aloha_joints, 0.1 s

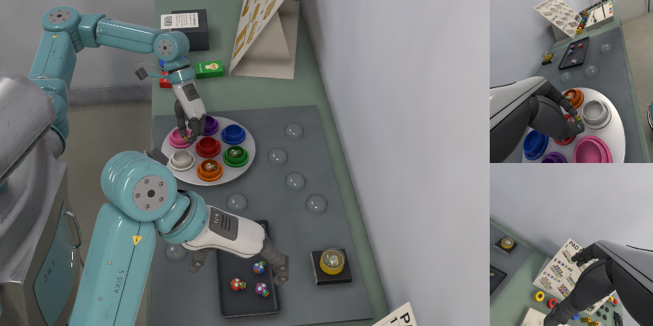R joints 127 27 -56 83 73 -115 48, 541 -171 1231, 0 0 -100, 100 0 0, 96, tips 15 -12 123, 21 106 124, 4 106 125. L joints 96 103 -80 120 121 -63 -29, 375 373 925, -14 -15 -98, -72 69 0, 5, tips 15 -32 125, 15 -61 125, 7 -43 71. Torso joints 198. Base. Camera 581 -563 1896, -5 66 -75, 100 6 0
[1.669, 1.796, -1.398, 2.095, 2.106, -1.106, -0.503, 0.05, 0.015, -0.032, 0.125, 0.015, -0.061, 0.125, 0.007, -0.043, 0.071, 2.217, 0.480, -0.981, 1.444, 1.283, -2.006, 0.841, 1.00, 0.015, -0.012, 0.123, 0.021, 0.106, 0.124, 0.004, 0.106, 0.125, 0.198, 0.000, 0.000, 0.000]

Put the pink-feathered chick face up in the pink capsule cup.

[1.665, 1.862, -1.425, 2.014, 2.207, -1.182, -0.620, 0.00, 0.015, -0.036, 0.124, 0.015, -0.059, 0.125, 0.007, -0.043, 0.071, 2.217, 0.479, -0.982, 1.443, 1.282, -2.006, 0.840, 1.00, 0.015, -0.012, 0.123, 0.021, 0.106, 0.124, 0.004, 0.106, 0.125, 0.198, 0.000, 0.000, 0.000]
